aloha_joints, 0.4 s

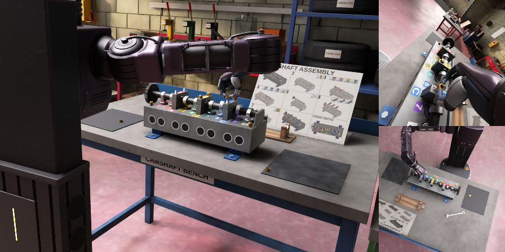R joints 118 76 -120 95 128 -66 -59, 446 -313 176, 0 1 -100, 36 93 0, 5, tips 15 26 91, 15 48 92, 6 38 52, -9 36 47, -18 35 43. Torso joints 641. Base. Camera -676 -611 445, 89 34 -31, 37 -93 5
[2.066, 1.322, -2.088, 1.652, 2.234, -1.155, -1.034, 0.06, 0.015, 0.026, 0.091, 0.015, 0.048, 0.092, 0.006, 0.038, 0.052, -0.009, 0.036, 0.047, -0.018, 0.035, 0.043, 0.641, 0.000, 0.000, 0.000]

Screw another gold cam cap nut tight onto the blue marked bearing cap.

[2.044, 1.324, -2.091, 1.657, 2.230, -1.132, -1.044, 0.00, 0.015, 0.033, 0.087, 0.016, 0.041, 0.088, 0.006, 0.037, 0.053, -0.009, 0.035, 0.047, -0.018, 0.035, 0.043, 0.641, 0.000, 0.000, 0.000]
